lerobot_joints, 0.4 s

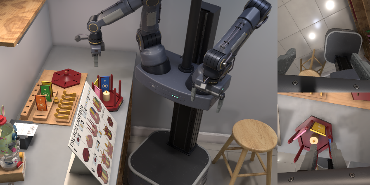R joints -53 40 -101 120 31 55 -15, 319 -351 238, 0 0 -100, -71 -70 0, 26. L joints 2 -1 0 114 -22 67 7, 344 285 310, 0 0 -100, 0 -100 0, 110. Torso joints 585. Base. Camera 1508 696 1292, -66 -43 -62, -58 82 5
{"right_j1.pos": -52.7, "right_j2.pos": 40.2, "right_j3.pos": -100.5, "right_j4.pos": 120.5, "right_j5.pos": 31.3, "right_j6.pos": 55.4, "right_j7.pos": -15.3, "right_grip.pos": 24, "left_j1.pos": 1.6, "left_j2.pos": -0.5, "left_j3.pos": -0.5, "left_j4.pos": 114.0, "left_j5.pos": -21.8, "left_j6.pos": 67.3, "left_j7.pos": 6.6, "left_grip.pos": 100, "t1.pos": 585.3, "forward.pos": 0.0, "left.pos": 0.0, "turn_left.pos": 0.0}

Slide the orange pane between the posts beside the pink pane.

{"right_j1.pos": -40.9, "right_j2.pos": 42.4, "right_j3.pos": -91.9, "right_j4.pos": 106.1, "right_j5.pos": 32.4, "right_j6.pos": 62.2, "right_j7.pos": -9.4, "right_grip.pos": 24, "left_j1.pos": 1.6, "left_j2.pos": -0.5, "left_j3.pos": -0.5, "left_j4.pos": 114.0, "left_j5.pos": -21.8, "left_j6.pos": 67.3, "left_j7.pos": 6.5, "left_grip.pos": 100, "t1.pos": 585.3, "forward.pos": 0.0, "left.pos": 0.0, "turn_left.pos": 0.0}
